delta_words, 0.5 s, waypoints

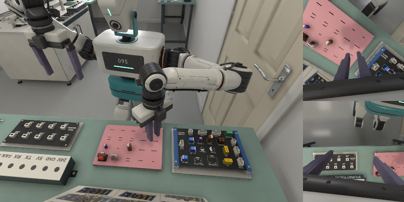R -345 342 524, 0 100 0, 97 0 -25, 128. L 1 495 341, 0 100 0, 78 0 63, 22. Base. Camera 583, -1 69 73, 100 1 0

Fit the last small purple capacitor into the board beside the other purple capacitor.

R right 0 tipaway 0 L left 140 down 5 near 6 cw 37 tipleft 1 B500500500
